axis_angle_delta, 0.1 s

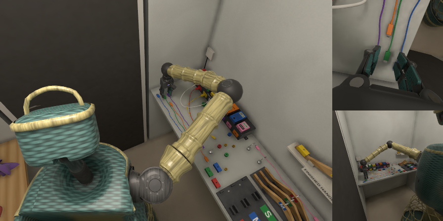R 801 -296 59, -1 0 -100, -40 92 0, 46. Base. Camera -158 -211 1180, 58 -6 -81, -2 -100 6

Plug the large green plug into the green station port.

position: -0.1 0.0 -0.4; rotation: 0.53 -0.49 0.69 0.4; gripper: 2.3
base: 0.0 0.0 0.0
